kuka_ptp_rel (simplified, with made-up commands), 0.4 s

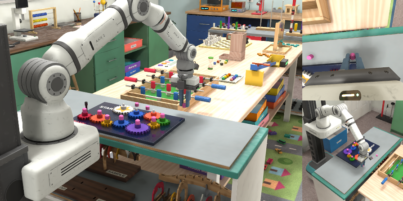R joints 12 59 71 0 50 -12, 720 -135 69, 1 0 -100, 0 -100 0, 17. Torso joints 535. Base. Camera -703 -770 637, 82 46 -34, 49 -87 0

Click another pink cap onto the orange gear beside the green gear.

PTP_REL {A1 -3.34, A2 -10.94, A3 18.83, A4 -0.01, A5 -7.88, A6 3.34}
GRIP(0.1)
